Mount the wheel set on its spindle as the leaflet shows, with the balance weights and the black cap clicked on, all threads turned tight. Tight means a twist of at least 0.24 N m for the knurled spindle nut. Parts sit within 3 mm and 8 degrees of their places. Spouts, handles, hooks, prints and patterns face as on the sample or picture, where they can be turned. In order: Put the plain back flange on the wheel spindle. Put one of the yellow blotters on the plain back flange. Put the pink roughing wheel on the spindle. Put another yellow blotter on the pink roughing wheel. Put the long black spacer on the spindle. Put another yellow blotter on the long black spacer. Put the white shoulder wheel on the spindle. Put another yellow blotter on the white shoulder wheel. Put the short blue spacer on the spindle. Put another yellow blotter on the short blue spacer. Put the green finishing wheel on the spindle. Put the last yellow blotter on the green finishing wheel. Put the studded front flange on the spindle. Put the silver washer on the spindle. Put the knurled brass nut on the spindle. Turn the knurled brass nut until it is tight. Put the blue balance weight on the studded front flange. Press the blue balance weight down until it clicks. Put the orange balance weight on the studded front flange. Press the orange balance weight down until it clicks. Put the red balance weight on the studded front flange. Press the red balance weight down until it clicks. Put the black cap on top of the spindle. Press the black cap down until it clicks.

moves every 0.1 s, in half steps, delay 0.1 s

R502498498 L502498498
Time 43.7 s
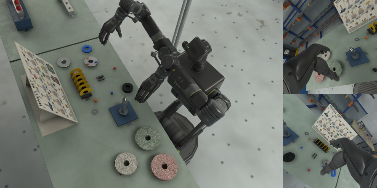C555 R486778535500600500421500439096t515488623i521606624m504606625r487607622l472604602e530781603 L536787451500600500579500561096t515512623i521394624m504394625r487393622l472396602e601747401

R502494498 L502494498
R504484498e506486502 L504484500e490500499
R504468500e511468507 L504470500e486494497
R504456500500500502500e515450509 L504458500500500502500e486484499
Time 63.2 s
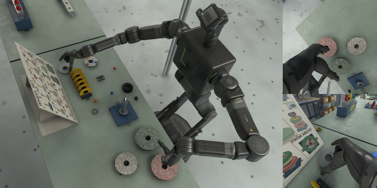C555 R409855542457581460433501574072t515488623i515605624m506543574r490540566l478539560e518804573 L558814380458566563470425558096t515512623i521394624m504394625r487393622l472396602e650759366

R504528498
R506524497
hold
hold
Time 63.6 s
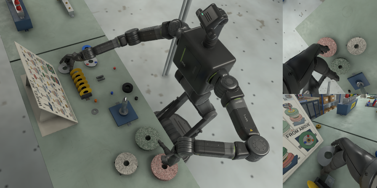C555 R409860541456581460432500574072t515488623i515605624m506543574r490540566l478539560e519806571 L558814380458566563470425558096t515512623i521394624m504394625r487393622l472396602e650759366

hold
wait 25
Rt500503501i500491502
Rt500505501i500489502
hold
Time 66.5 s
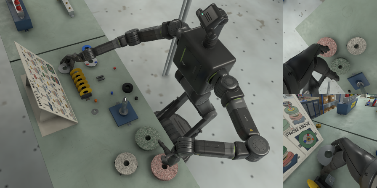C555 R409860541456581460432500574068t515489623i515601625m506543574r490540566l478539560e519806571 L558814380458566563470425558096t515512623i521394624m504394625r487393622l472396602e650759366

R502500500t500505501i500499501
Rt500506500
hold
Rt499506500i500501500
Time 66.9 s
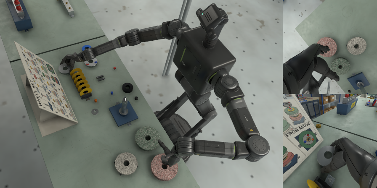C555 R409860541456581460432500574062t516495624i515600626m506543574r490540566l478539560e519806571 L558814380458565563470425558096t515512623i521394624m504394625r487393622l472396602e650759366

Rt498507500i500502499
Rt498507500
Rt498503501i500501500
Rt499506501i500497501m500500499r500500499l500500499
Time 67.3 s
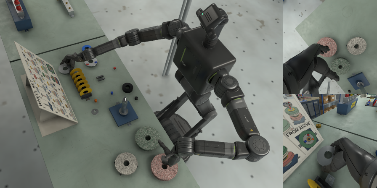C555 R409860541456581460432500574058t517499624i515600625m506543574r490540566l478539560e519806571 L558814380458565563470425558096t515512623i521394624m504394625r487393622l472396602e650759366

Rt499511501i500492502m500500497r500500497l501500497
hold
Rm500500497r500500497l501501497
Rt498510501m500500497r500500497l501500497
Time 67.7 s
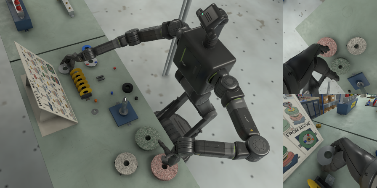C555 R409860541456581460432500574057t517499624i515599626m506543571r490540563l479539557e519806571 L558814380458565563470425558096t515512623i521394624m504394625r487393622l472396602e650759366

Rm500500497r500500497l501500498
Rm500500497r500500497l500500498
hold
Rt499520500i500483503m500500497r500501498l500501498
Rt500533498i501470503
Rt500538496i501465501m500501497r500501498
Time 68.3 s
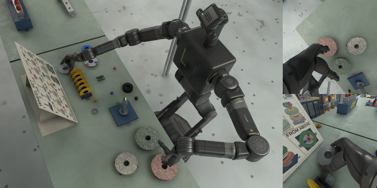C555 R409860541456580460432500574056t517500625i515598626m506544566r490540559l479540553e519806571 L558814380458565563470425558096t515512623i521394624m504394625r487393622l472396602e650759366

Rt500539496i501466501l500501499
Rm500501498r500501498
Rt500538496l500501499
R500502502
R500498502r499501499l500500499
R500478502
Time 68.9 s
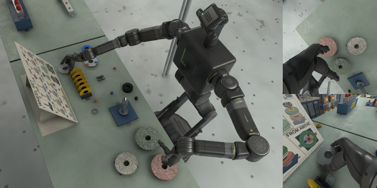C555 R409860541456580460432500574055t517501625i515597626m506545563r490542557l478542551e519806571 L558814380458565563470425558096t515512623i521394624m504394625r487393622l472396602e650759366

R500452502
R500422500
R504402498
R510386497t505537496i502465501r500501500e493464536
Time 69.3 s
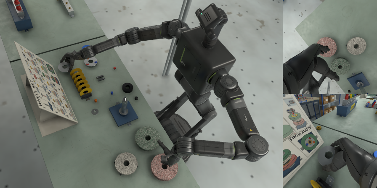C555 R409851541457581460433500574055t513502625i514598626m506545563r490542556l478542551e519803576 L558814380458566563469425558096t515512623i521394624m504394625r487393622l472396602e650759366

R513376493e489458533
R513372491e488458527
R515376489500498500500e488462521
R519376486500494500500e488462521
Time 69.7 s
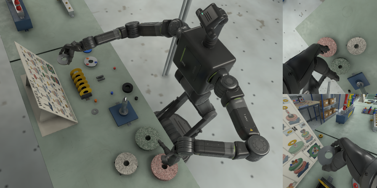C555 R411829539456581460433500574055t515501625i514598626m506545563r490543556l478542551e517795582 L558814380458566563469425558096t515512623i521394624m504394625r487393622l472396602e650759366

R530382476500488500500e492462523
R549398464500478500500
R564416453500470500500
R573448446498462500500
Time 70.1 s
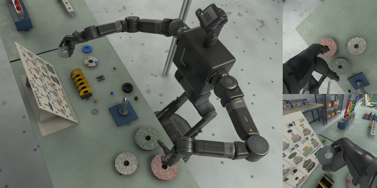C555 R418808534461581456425500567055t515501625i514598626m506545563r490543556l478542551e517789587 L558814380458566563469425558096t515512623i521394624m504394625r487393622l472396602e650759366

R573470442498458500500
R573490444500458500500
R573494444500458500500
R573496444498458500500
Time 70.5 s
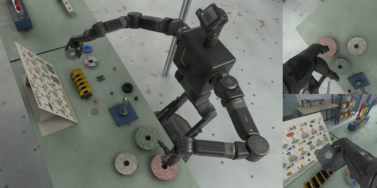C555 R433803522474581447410500544055t515501625i514598626m506545563r490543556l478542551e520787593 L558814380458566563469425558096t515512623i521394624m504394625r487393622l472396602e650759366

R573496442498458500500e512488521
R573496442498458500500e509488517
R573496442500458498500e505492510
R571494442500458498500e502496504
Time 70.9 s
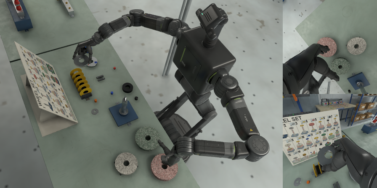C555 R447803510490581442401500517055t515501625i514598626m506545563r490543556l478542551e522786596 L558814380458566563469425558096t515512623i521394624m504394625r487393622l472396602e650759366

R573494442500458500500
R573494442498458500500
R573494442498458500500
R571494440498458500500
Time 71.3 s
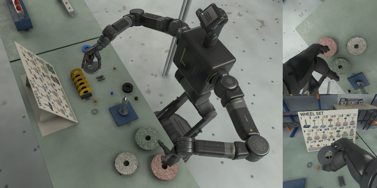C555 R462803499507581441401501489055t515501625i514598626m506545563r490543556l478542551e522786596 L558814380458566563469425558096t515512623i521394624m504394625r487393622l472396602e650759366

R571494440498458500500
R571496440500458500500
R571496442500458500500
R573496440500458500500
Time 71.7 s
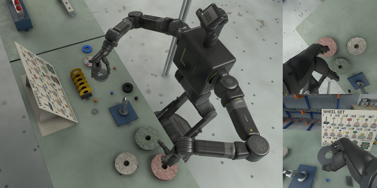C555 R477803487523581446408501461055t515501625i514598626m506545563r490543556l478542551e519789590 L558814380458566563469425558096t515512623i521394624m504394625r487393622l472396602e650759366

R573498440498458498500
R571510442498462500500
R569522443500468500500
R564522449500478500500
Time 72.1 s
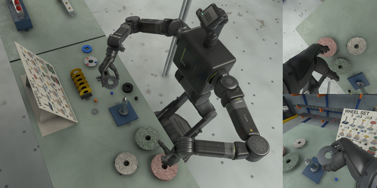C555 R491805475538580454422501438055t515501625i514598626m506545563r490543556l478542551e516794582 L558814380458566563469425558096t515512623i521394624m504394625r487393622l472396602e650759366

R560514455
R555508460
R553506462
R547504468t505537496i502466501
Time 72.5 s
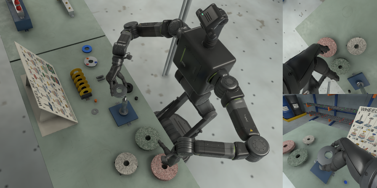C555 R503809466541580457426501432055t515501625i514598626m506545563r490543556l478542551e516799575 L558814380458565563469425558096t515512623i521394624m504394625r487393622l472396602e650759366

R536502473
R519500486
hold
hold
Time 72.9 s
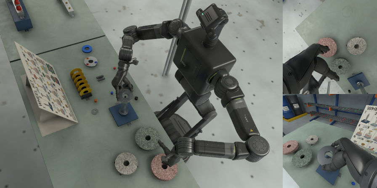C555 R509810461541580457426501432055t517501625i513598626m506545563r490543556l478542551e516801572 L558814380458565563470425558096t515512623i521394624m504394625r487393622l472396602e650759366

Rt502537496
hold
hold
R502496504
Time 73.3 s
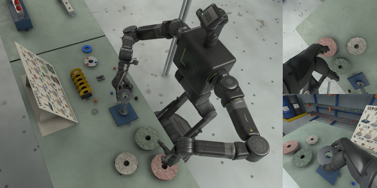C555 R509810461541580457426501432055t517501625i513598626m506545563r490543556l478542551e516801572 L558814380458565563470425558096t515512623i521394624m504394625r487393622l472396602e650759366

hold
Rt501537496
hold
hold
R502502506498500498500
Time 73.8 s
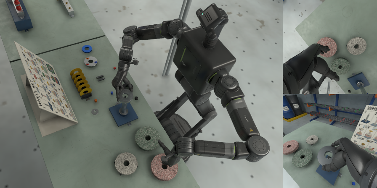C555 R509810461541580457426501432055t515502625i513598626m506545563r490543556l478542551e516801572 L558814380458565563470425558096t515512623i521394624m504394625r487393622l472396602e650759366

R501510508496498496500
R501528508496498496500
R502538504
R502540504
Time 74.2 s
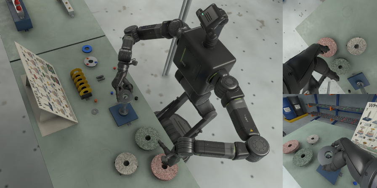C555 R509815462543579456427502432055t515502625i514598626m506545563r490543556l478542551e518803574 L558814380458565563470425558096t515512623i521394624m504394625r487393622l472396602e650759366

R502530502
R500526502
R500526502
R500540504
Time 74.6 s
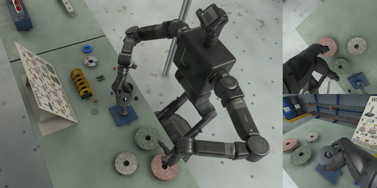C555 R509822461543579456427501432055t515502625i514598626m506545563r490543556l478542551e520805575 L558814380458565563470425558096t515512623i521394624m504394625r487393622l472396602e650759366

R500554504
R500566504
R500570504
R500572504e518518503
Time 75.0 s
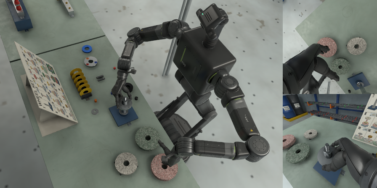C555 R509834461543579456427502432055t515502625i514598626m506545563r490543556l478542551e524809576 L558814380458565563470425558096t515512623i521394624m504394625r487393622l472396602e650759366

R500570502e516516501
R500564502
R500552504
R500536504
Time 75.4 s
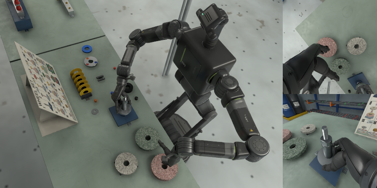C555 R509848461543579456427502432055t515501625i514598626m506545563r490543556l478542551e527812576 L558814380458565563470425558096t515512623i521394624m504394625r487393622l472396602e650759366

R500520504
R500508502
hold
hold
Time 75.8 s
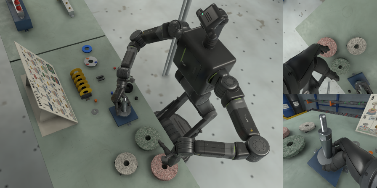C555 R509851461543579456427501432055t515502625i514598626m506545563r490543556l478542551e528813576 L558814380458565563470425558096t515512623i521394624m504394625r487393622l472396602e650759366

R502498502t501519500i501483503
Rt500499500i500499500 L500498502
Ri499500500
Rt501499500i499500500
Rt501500500i500501499
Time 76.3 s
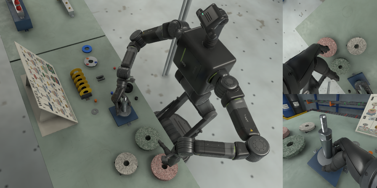C555 R509851461543579455427501432059t515498624i514600626m506545563r490543556l478542551e528813576 L558814380458565563470425558096t515512623i521394624m504394625r487393622l472396602e650759366

Rt500499500i500502499
Rt500489499i501504499m500499504r500498503l500499503
Rt500488498i501506498m500499507r500497504
Rt500493499i501507498m500499507r500498506l501498506
Ri500504499m500500506
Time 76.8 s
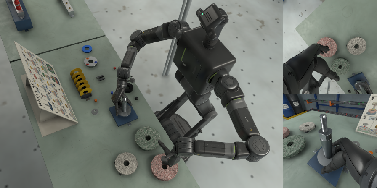C555 R509851461543579456427501432071t515488623i515603625m506544568r490540559l478540554e528813576 L558814380458565563470425558096t515512623i521394624m504394625r487393622l472396602e650759366

Ri500502499m500500504l500500503
Rm500500503r500500502l500500502
R498494504r500500502
R496488506r500500502
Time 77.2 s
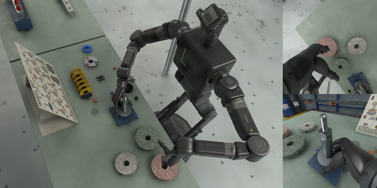C555 R509851462543579456427501432072t515488623i515606623m506543574r490540564l478539558e528813576 L558814380458565563470425558096t515512623i521394624m504394625r487393622l472396602e650759366

R491476511r500500502l501500501
R484464521
R473456532
R465452541
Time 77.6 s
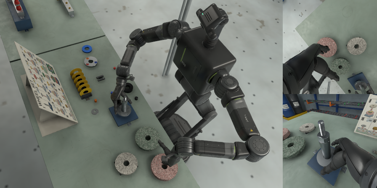C555 R507846464543579456427501432072t515488623i515606623m506543574r490540566l479539559e526810579 L558814380458565563470425558096t515512623i521394624m504394625r487393622l472396602e650759366

R463454541
R469462536
R482476523
R491486511
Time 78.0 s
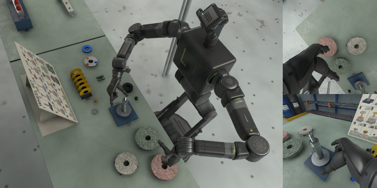C555 R501838471543579456427501432072t515488623i515606623m506543574r490540566l479539559e524804584 L558814380458565563470425558096t515512623i521394624m504394625r487393622l472396602e650759366

hold
hold
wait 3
R502500500
hold
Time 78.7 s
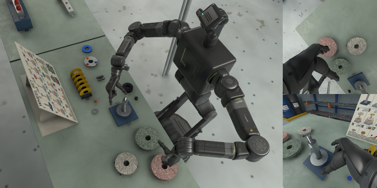C555 R500837472543579456427501432072t515488623i515606623m506543574r490540566l479539559e524803584 L558814380458565563470425558096t515512623i521394624m504394625r487393622l472396602e650759366

hold
R500500502
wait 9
Ri501500500m500500504
Ri504500501m499504522
Ri507500501m499525542
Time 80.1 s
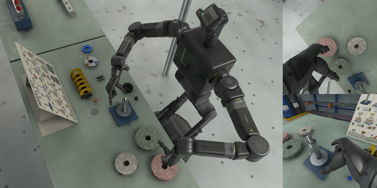C555 R500837472543579456427501432072t515488623i516606623m506543577r490540566l479539559e524804584 L558814380458565563470425558096t515512623i521394624m504394625r487393622l472396602e650759366

Ri507500501m500549543
Rm501549527
Rm501535507
Rm501520501
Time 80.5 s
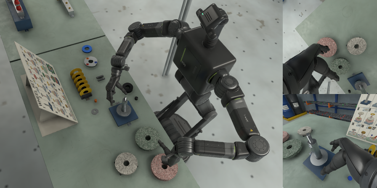C555 R500837472543579456427501432096t515488623i523605625m506592626r490540566l479539559e524804584 L558814380458565563470425558096t515512623i521394624m504394625r487393622l472396602e650759366

hold
Rm500505500
Rt500505501i500498500m500500499
R493496507500506500500t500511502i500493501m500493500
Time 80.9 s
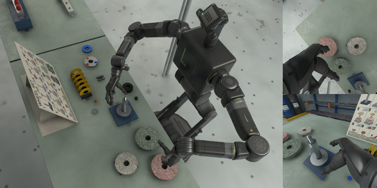C555 R500837472543579456427501432096t515488623i523605625m506606626r490540566l479539559e524804584 L558814380458565563470425558096t515512623i521394624m504394625r487393622l472396602e650759366

R485494517502514498500t500515501i500489500m500488500
R472492528504524498500t500513500m500488500
R463490535506530498500t500510500i501496498m500488500
R454488542508536501500t500511500i501494499m500488500
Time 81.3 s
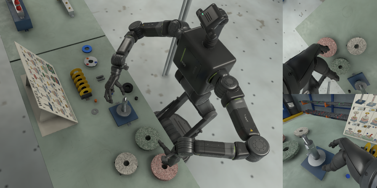C555 R496836475539579452420503440073t515505624i523592626m506593625r490540566l479539559e525802587 L558814380458565563470425558096t515512623i521394624m504394625r487393622l472396602e650759366

R452488546508538501500t500514500i500488500m500488500
R450488546508540501500t500512500i500487500m500488500
R450488546508540499500t500510500i500488500m500488500
R450488544508540499500t500509500i500488500m500488500
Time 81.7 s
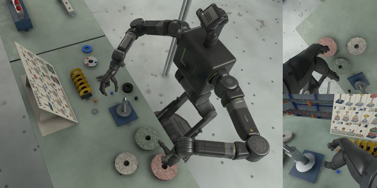C555 R486835483526582448407506463045t515519625i524579625m506578625r490540566l479539559e527801591 L558814380458565563470425558096t515512623i521394624m504394625r487393622l472396602e650759366

R450488544508540499500t500509500i500488500m500488500
R452488544508540499500t500503500i500489500m500495500
R452488544510540499500t500504500i500495500m500495500
R450488544510540499500t500503499i500499499m500498499e492496495
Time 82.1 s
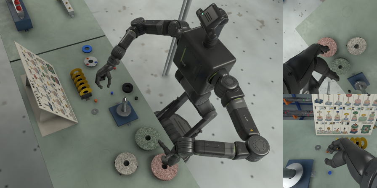C555 R476832492512584448401508490024t515527625i524565625m506566626r490540566l479539559e527800591 L558814380458565563470425558096t515512623i521394624m504394625r487393622l472396602e650759366

R450488544508542501500t500501500i500499500m500499500e491496493
R450488544508542501500t500501500m500499500
R450488542508540499500t500505499i499497500m500497500r500500499l500500499
R450486542508540499500t500501500i500499500m500499500r500500501l500500501
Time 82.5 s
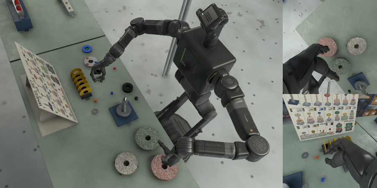C555 R465830501498587451402508519020t515529624i524564625m506564625r490540566l479539559e525800589 L558814380458565563470425558096t515512623i521394624m504394625r487393622l472396602e650759366

R450486542508540499500l500500501
R450488542510540501500r500500501
R450488544510540499500
R452488542508540499500
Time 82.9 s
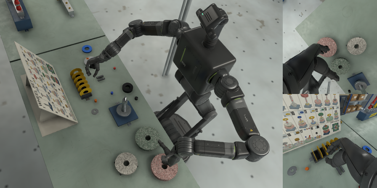C555 R455828509486590458411507545018t515530624i524563625m506563625r490540567l479539560e522801585 L558814380458565563470425558096t515512623i521394624m504394625r487393622l472396602e650759366

R450486542508540499500
R451488540508540501500
R450488542510540501500
R450488542510540501500
